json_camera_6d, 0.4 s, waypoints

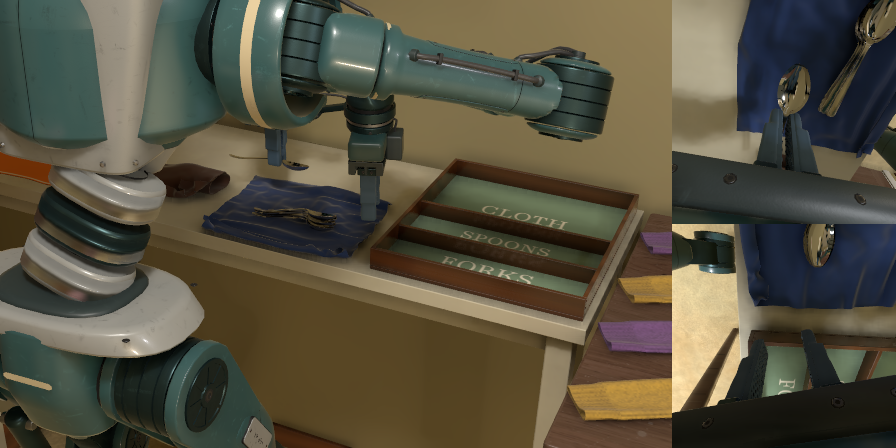R 48 -29 1430, 2 86 50, 14 -50 85, 36. L -92 -106 1582, 1 86 51, -40 47 -78, 5. Base. Camera 719, 1 -89 -46
{"right": {"position": [0.048, -0.029, 1.430], "rotation": [-0.990, -0.050, 0.129, 0.137, -0.502, 0.854], "gripper": 0.036}, "left": {"position": [-0.092, -0.106, 1.582], "rotation": [0.914, 0.202, -0.351, -0.405, 0.474, -0.782], "gripper": 0.005}, "base": [0.000, 0.000, 0.000]}

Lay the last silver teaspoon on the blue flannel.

{"right": {"position": [0.048, -0.028, 1.430], "rotation": [-0.990, -0.050, 0.129, 0.137, -0.502, 0.854], "gripper": 0.036}, "left": {"position": [-0.062, -0.061, 1.525], "rotation": [0.903, 0.207, -0.376, -0.429, 0.466, -0.774], "gripper": 0.005}, "base": [0.000, 0.000, 0.000]}
